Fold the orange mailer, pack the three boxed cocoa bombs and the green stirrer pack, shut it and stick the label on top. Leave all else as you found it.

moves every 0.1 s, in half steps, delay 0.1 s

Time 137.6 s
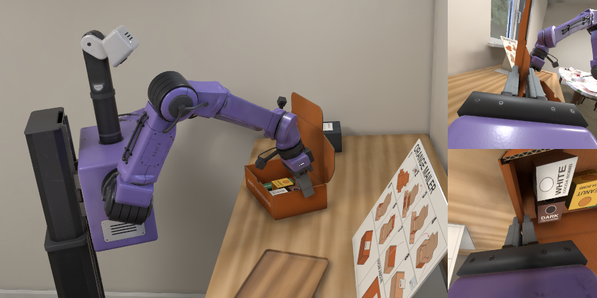C521 R544675592529595509472500596009e467585544 L542647640521479404402501479019e454640722

hold
L503500502500500500490
L502502501500500500490
L502502501500500500494
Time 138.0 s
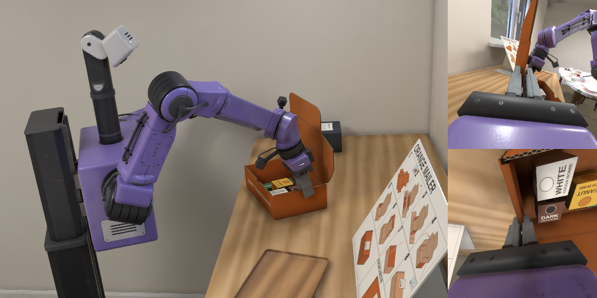C521 R544675592529595509472500596009e467585544 L542647640521479404402501479010e455640722

L502502501500500500495
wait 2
R501514498499500502515
R499506497499498502500
R491470492499496502500
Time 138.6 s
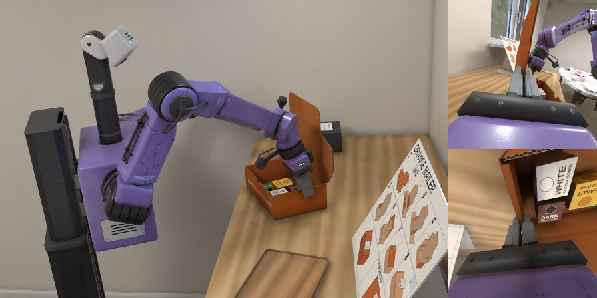C521 R544675591528596508472500596022e468585544 L542647640521479404402502478008e454640722

R484418488503488499492e464486451
R485392482510462494500e467498402
R495396476517434491494e487526363
R509408473523412488500e509556346
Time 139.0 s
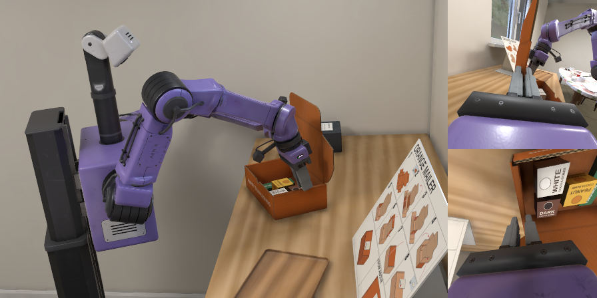C521 R542664590528595514461498592010e463585531 L542647640521480404402501478008e454640722

R515414470524404486497e523576356
R514414469524402486500e532586382
R515414470524402486495
R528422472526402487500
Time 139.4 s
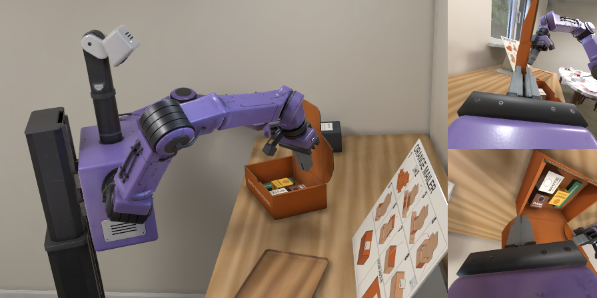C521 R544649585520589541418492557000e468597510 L542647640521480404402501479008e454640722

R545436478526400487500
R562452485526400487500
R576468493524404486500
R584492507520424489500
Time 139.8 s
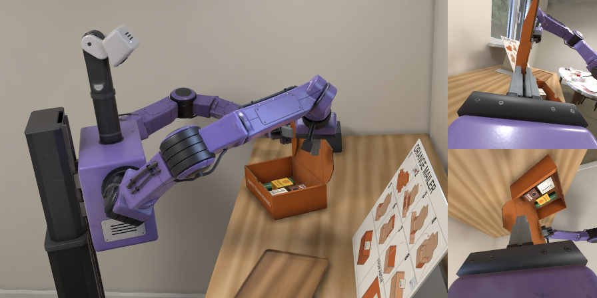C521 R551638581497581558400494503000e481607514 L542647640521480404402501478008e454640722

R588514519516446493500
R565548531509470496500
R531572534
R489568523
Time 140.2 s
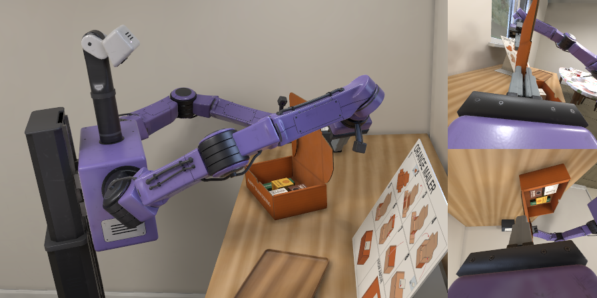C521 R564641583482577562404499472000e494616530 L542647640521480404402501478008e454640722

R459544506
R443518499
R434508506500500500500
R433504519
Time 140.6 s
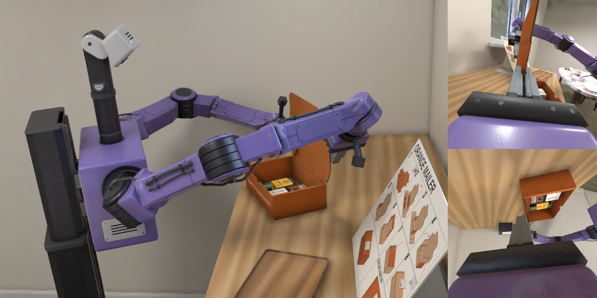C521 R559648584482577562404500472000e491615522 L542647640520480404402502479008e455640722

R434504534500498500500
R437504540 L500502500501496498500
R439506541 L498502499501496494500
R445510531 L490502497505496484500
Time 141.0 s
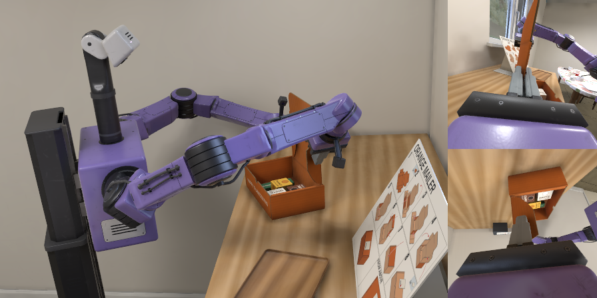C521 R549648588482577562404500472000e485612515 L542647640519479404402502480008e455640722

R450514519 L482504494507496472500
R457520507 L471508490511498460500
R460528497e482514467 L465512489514498452500
R464534491 L461516487516498449500
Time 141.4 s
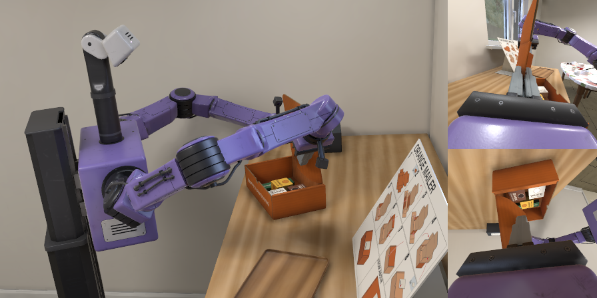C521 R540650592482577562404500471000e481611510 L539648639518481404403515479008e453640723

R465540489 L460520486516500445500
R469544489 L461526487517500443500
R471548490 L461530487518500441500
R478550490 L465534489518500441500
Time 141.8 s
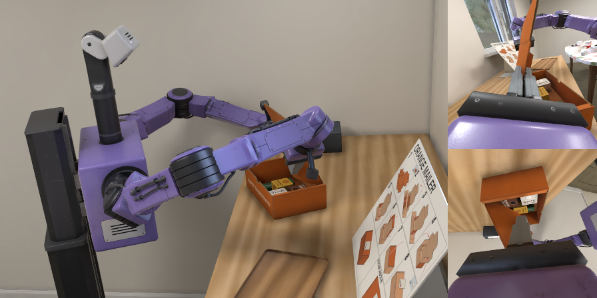C521 R534656590482577562404500471000e478614504 L532650637513485402413545482008e451641725

R483552490 L468536488517500443500
R491540492 L477528491513500457500
R495524497 L487518495
hold
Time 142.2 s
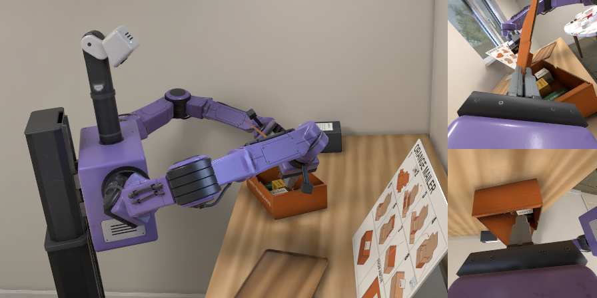C521 R530665588482576562404500471000e477617501 L527655635509491401433573488008e449641727

hold
L500504500
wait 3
R502502501 L500504500500500500500
hold
hold
